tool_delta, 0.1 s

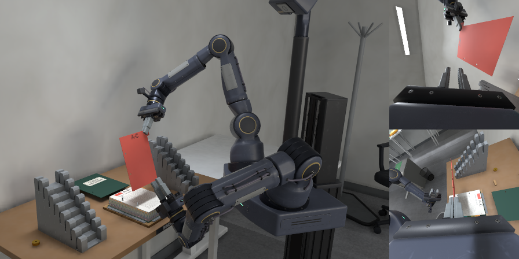R -183 430 1484, -21 67 -71, -78 31 54, 0. L -116 566 1289, -58 -71 40, -58 71 40, 18. Base. Camera 746, 1 27 96, 100 -4 0

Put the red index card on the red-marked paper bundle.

R522498505513501513499 L500500500501500500500 B500500500
